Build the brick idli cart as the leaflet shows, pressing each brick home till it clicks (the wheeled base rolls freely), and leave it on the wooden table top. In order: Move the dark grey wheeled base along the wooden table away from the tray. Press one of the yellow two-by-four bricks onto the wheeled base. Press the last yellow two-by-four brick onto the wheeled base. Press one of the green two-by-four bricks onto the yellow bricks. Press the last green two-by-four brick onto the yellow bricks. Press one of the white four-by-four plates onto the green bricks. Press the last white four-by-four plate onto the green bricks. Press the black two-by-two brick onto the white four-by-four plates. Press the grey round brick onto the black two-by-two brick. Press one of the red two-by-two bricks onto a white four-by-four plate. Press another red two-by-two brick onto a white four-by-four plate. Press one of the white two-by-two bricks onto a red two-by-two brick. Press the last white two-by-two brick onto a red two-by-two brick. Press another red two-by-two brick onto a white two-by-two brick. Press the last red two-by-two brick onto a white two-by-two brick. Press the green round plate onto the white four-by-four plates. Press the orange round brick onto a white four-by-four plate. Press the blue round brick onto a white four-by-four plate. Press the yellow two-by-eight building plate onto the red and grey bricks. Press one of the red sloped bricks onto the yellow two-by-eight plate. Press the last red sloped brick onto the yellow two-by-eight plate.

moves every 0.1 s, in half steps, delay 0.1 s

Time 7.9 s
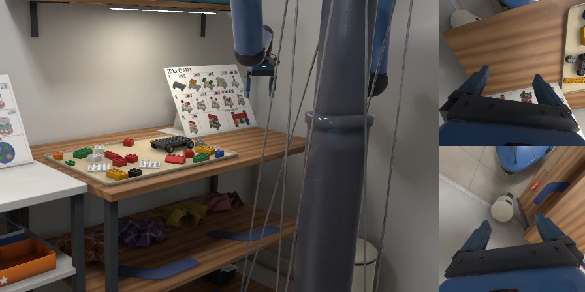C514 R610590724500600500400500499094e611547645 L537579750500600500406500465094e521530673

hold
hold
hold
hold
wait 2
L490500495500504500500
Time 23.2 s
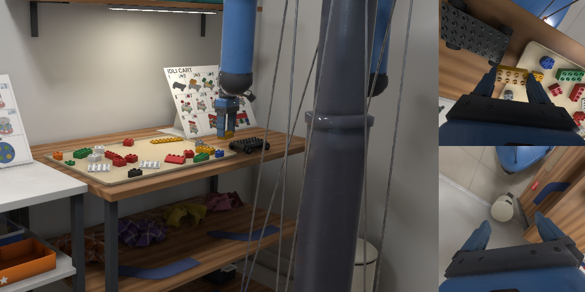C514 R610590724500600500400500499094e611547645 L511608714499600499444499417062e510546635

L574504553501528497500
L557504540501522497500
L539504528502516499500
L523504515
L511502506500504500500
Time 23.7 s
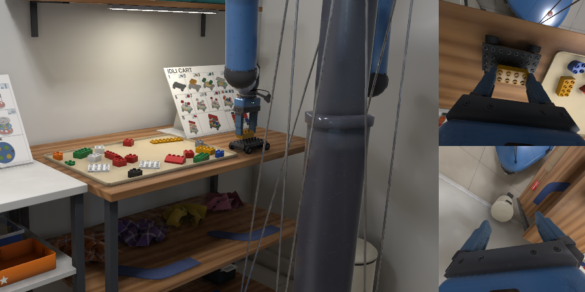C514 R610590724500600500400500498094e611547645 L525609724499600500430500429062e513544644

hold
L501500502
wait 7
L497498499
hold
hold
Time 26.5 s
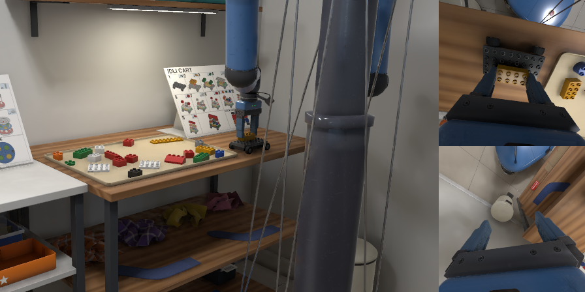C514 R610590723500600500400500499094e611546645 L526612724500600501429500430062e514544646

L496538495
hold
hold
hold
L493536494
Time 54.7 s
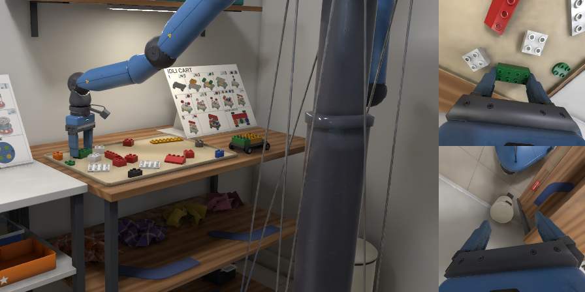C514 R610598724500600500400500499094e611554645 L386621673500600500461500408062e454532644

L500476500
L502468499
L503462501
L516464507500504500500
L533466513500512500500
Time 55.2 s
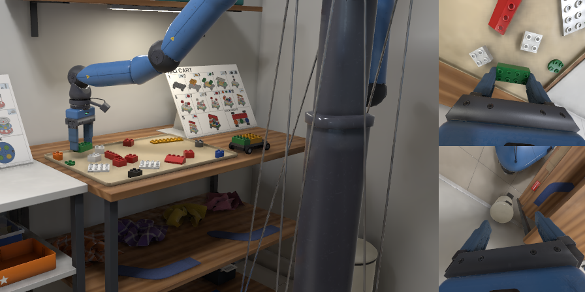C514 R610598724500600500400500499094e611554645 L386614673500600500461500408062e457535643

L555474519500520500500
L573482527500526500500
L594492536499534498500
L609496543499540498500
L616498545500542500500
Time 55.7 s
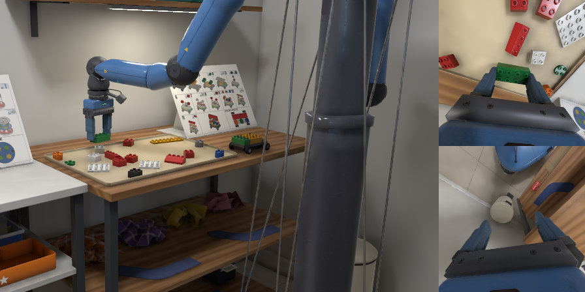C514 R610598724500600500400500499094e611554645 L402608679500600500443500418062e473544641

L621498545500544500500
L621496547499546498500
L622496549499546498500
L622496549499544498500
L621494547501544497500
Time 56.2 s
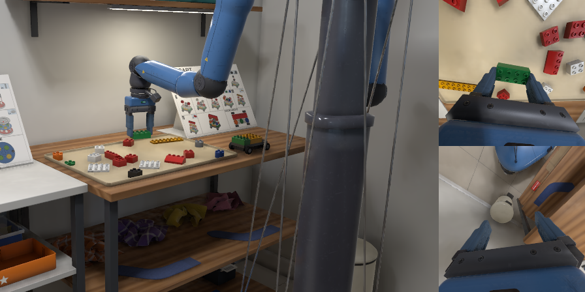C514 R610598724500600500400500499094e611554645 L435607692499600500414499448062e493552637

L621494547502546499500
L620496548500546500500
L622496549499544498500
L622496549501544497500
L622498549501546497500
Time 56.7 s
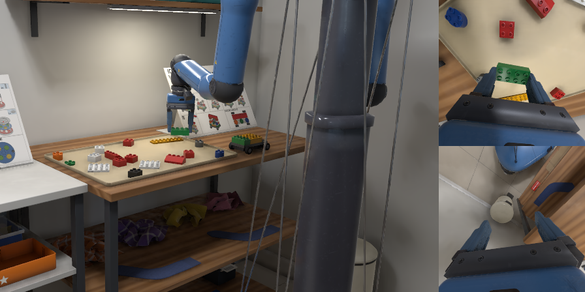C514 R610598724500600500400500499094e611554645 L468605705499600500401499488062e504554633

L620498550499546498500
L620498550499544498500
L623498551502544499500
L623500551502544499500
L622500549499544498500
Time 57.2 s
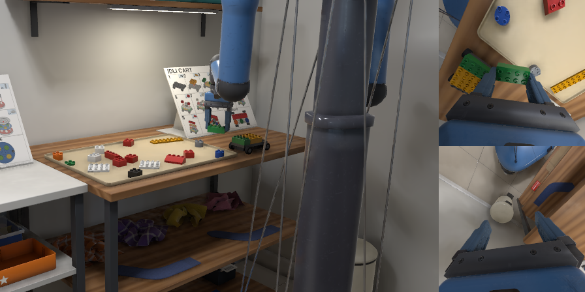C514 R610598724500600500400500498094e611554645 L502604717499600500405499530062e509553638

L617500547499544498500
L610500545501540497500
R500500500 L593500539501534497500
L572504530502526499500
L549512520500518500500
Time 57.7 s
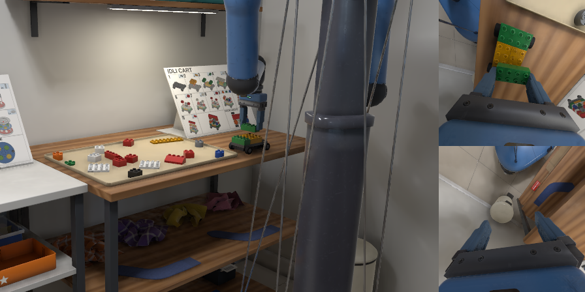C514 R610598724500600500400500499094e611554645 L532605729500600500423500564062e516550651

L530518512500512500500
L514518508
L503518503
L501514502
L500512500
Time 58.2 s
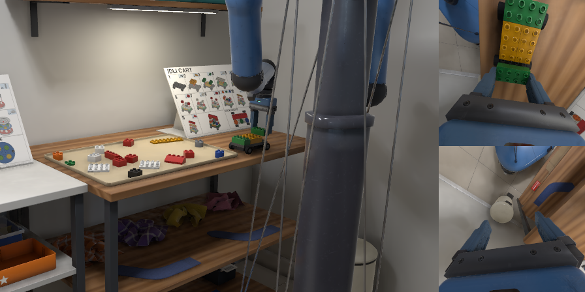C514 R610598724500600500400500498094e611554645 L539609732499600500430500571062e519548655

hold
hold
hold
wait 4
L497504497
L493506494500502500500
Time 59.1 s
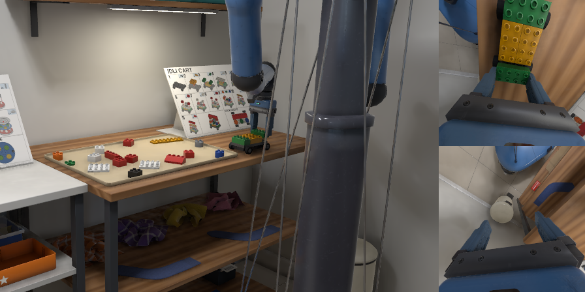C514 R610598724500600500400500499094e611554645 L539611732500600500430500571062e519548655

L491506495
L494506496
L497506497
L500506500
L502504499
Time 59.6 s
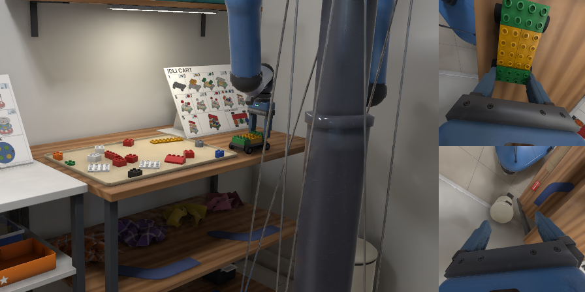C514 R610598724500600500400500499094e611554645 L538612731500600500430500572062e519548654

L501504497
L502504495
hold
L501506497
L500508500
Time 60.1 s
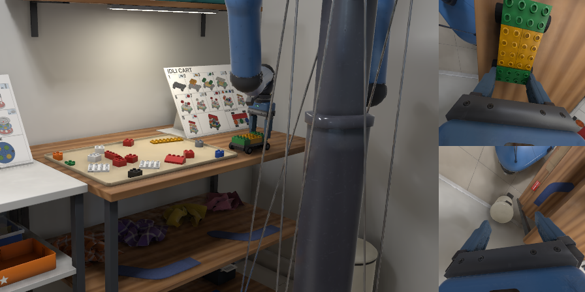C514 R610598724500600500400500498094e611554645 L538613731500600500430500572062e519548654

L500514500
L497522499
L497528497
L497530497
L497530497
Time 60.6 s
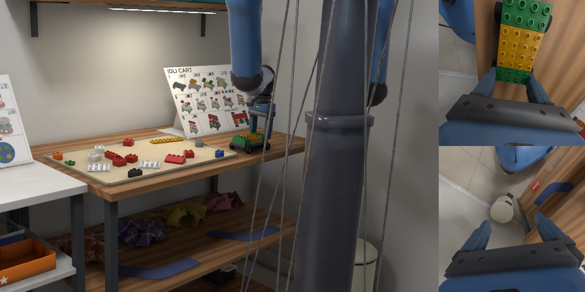C514 R610598723500600500400500499094e611554645 L539614731500600501430499572063e519548654

hold
hold
L496514495
L494502496500500500510
L497500499500500500509
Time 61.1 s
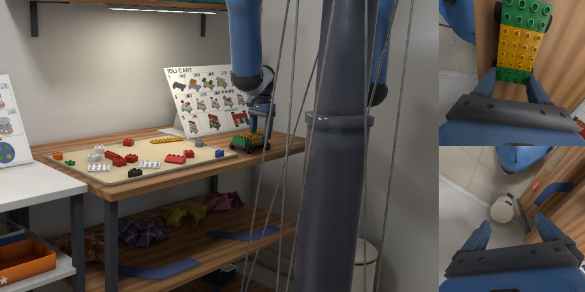C514 R610598723500600500400500498094e611554645 L539614731500600500430500572062e519548654

hold
hold
hold
L500498500
hold
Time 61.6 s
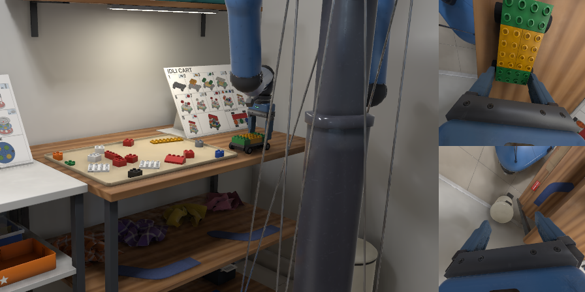C514 R610598724500600500400500498094e611554645 L538614731500600500430500572071e519548654

hold
L500498500
L500488500
L500480500
L499476498
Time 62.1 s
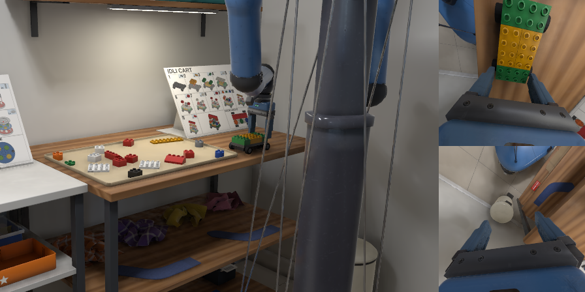C514 R610598724500600500400500498094e611554645 L538612731500600500430500572071e519548654

L499474496
L490474491500498500500
L477478485500496500503
L459484473500492500500
L445492459500488500500
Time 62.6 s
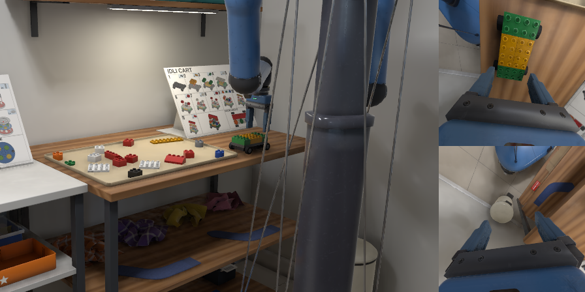C514 R610598724500600500400500499094e611554645 L535605729500600501429499570071e517549651

L428498449500484500500
L414500439498480501500
L407500433498480501500
L402502431500480500500
L400502430500478500500
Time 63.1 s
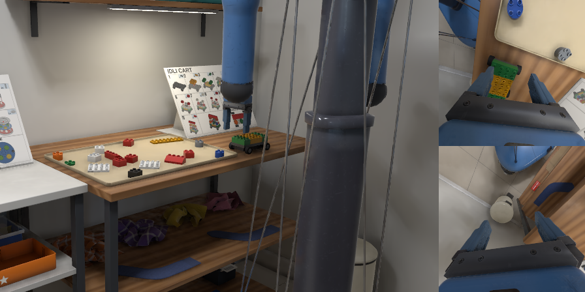C514 R610598724500600500400500498094e611554645 L513605713500600500418500557074e511554635

L401504429498478501500
L401504429498478501500
L399506430501478502500
L399508430501478502500
L399510428498478501500
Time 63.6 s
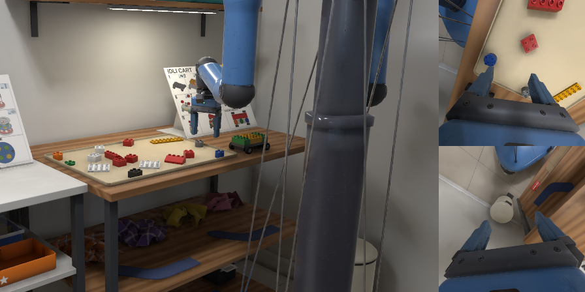C514 R610598724500600500400500499094e611554645 L485606694501600501408500539074e511555619

L399510430498478501500
L398512431499478503500
L398514431499478503500
L397514429499478503500
L397512429499478503500
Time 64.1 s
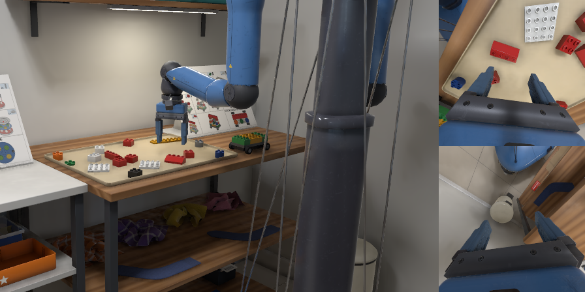C514 R610598724500600500400500499094e611554645 L458609674501600500402501518074e514555617

L398512431498478501500
L398512431498480501500
L397510429499480503500
L397506429499478503500
L400506432498478501500
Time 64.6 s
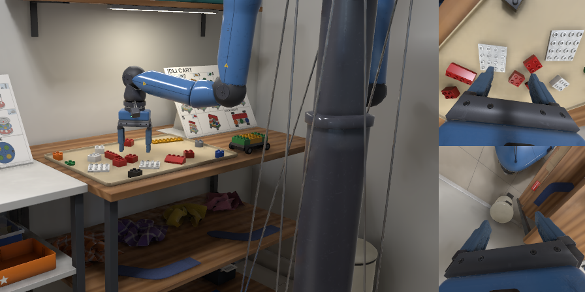C514 R610598724500600500400500498094e611554645 L430612654501600500400501498074e505555623

L410506441498480501500
L425506450499484503500
L442506462501488502500
L459504473500492500500
L474502484498496501500
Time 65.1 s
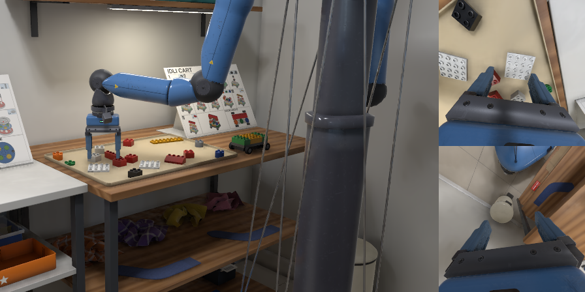C514 R610598724500600500400500498094e611554645 L410614641501600501401501483074e489552625

L488502492
L497502497
hold
hold
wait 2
L500510500500498500500
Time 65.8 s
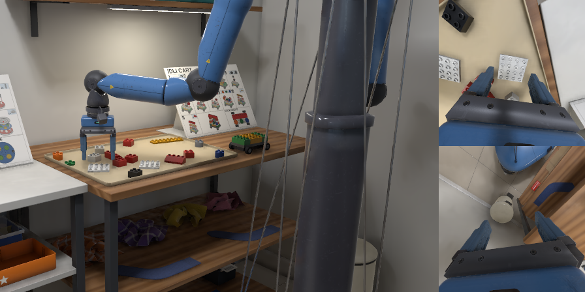C514 R610598724500600500400500498094e611554645 L408615639500600500402500482074e486552625

L502520499
L502526499
L500526500
L497518499501500502500
L499508498501500502460
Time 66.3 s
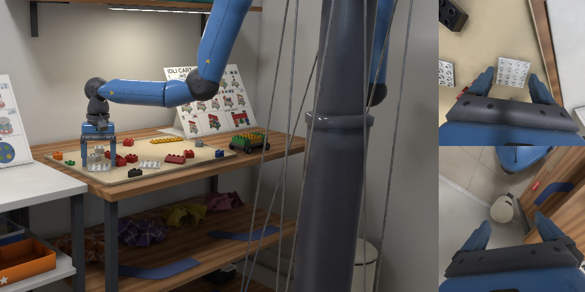C514 R610598724500600500400500499094e611554645 L408620639501600500402501481074e486552625

L502504499500500500460
L501500502500500500460
L500498500500500500460
L500498500500500500490
L500492500500500500490
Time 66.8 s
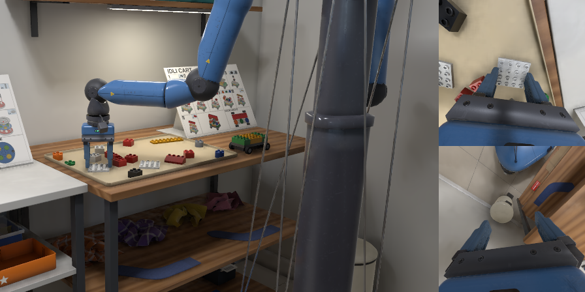C514 R610598724500600500400500499094e611554645 L408621639500600500402500481056e486552625

L500480500500500500490
L500468500500500500490
L503462501
L514460509500502500500
L529466519500506500500
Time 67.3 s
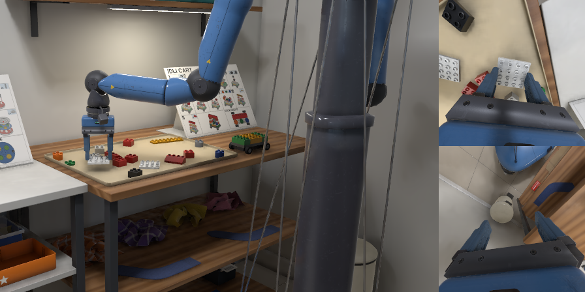C514 R610598724500600500400500498094e611554645 L408613639500600500402500481057e487552625

L544474530500510500500
L560482543500514500500
L578490556500518500500
L592496565501522497500
L601496570501522497500
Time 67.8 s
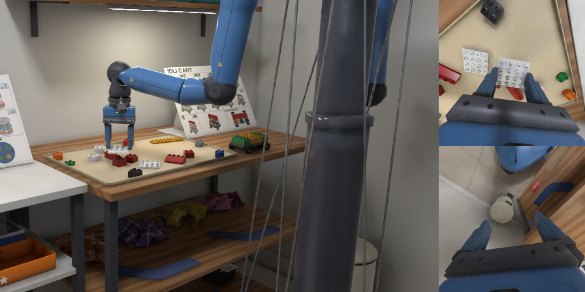C514 R610598724500600500400500499094e611554645 L424608651499600500400499494057e498554624

L604496573502522499500
L604496573502524499500
L604494573502524499500
L605494575502524499500
L606494574501524497500
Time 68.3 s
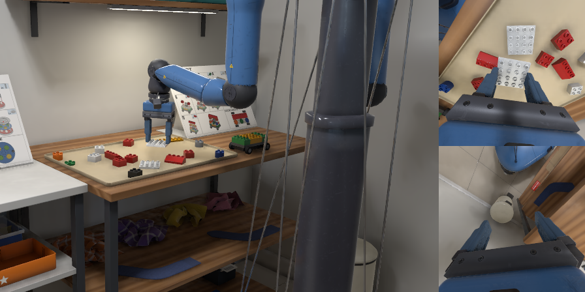C514 R610598724500600500400500498094e611554645 L453607670499600500401499516057e513555619

L606494574501524497500
L605494575499524498500
L605494575501524497500
L605496577502524499500
L605496577502524499500
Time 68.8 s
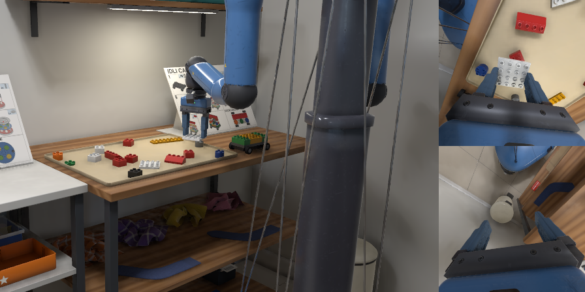C514 R610598724500600500400500498094e611554645 L482605690500600500408500538057e512555616

L605496577501522497500
L605498577501522497500
L605500577499524498500
L605500575499524498500
L602498574501524497500
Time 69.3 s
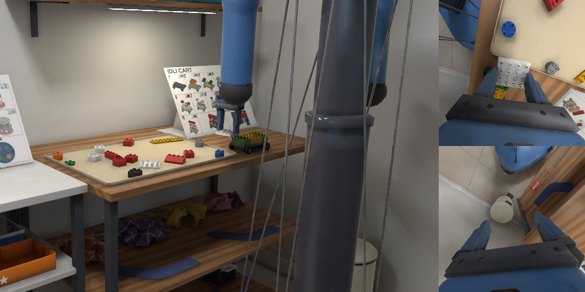C514 R610598724500600500400500499094e611554645 L511605711499600499418500558057e510555629

L593500567502520499500
L578502557502516499500
L558504544501514497500
L541504533501510497500
L524504518500506500500
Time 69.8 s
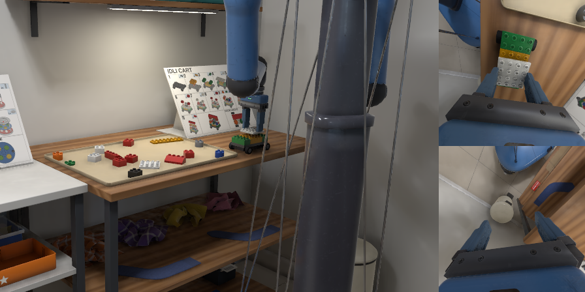C514 R610598724500600500400500498094e611554645 L532605725500600500429500570057e515551646

L512502508
L503500503
L501500502
hold
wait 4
L501502502
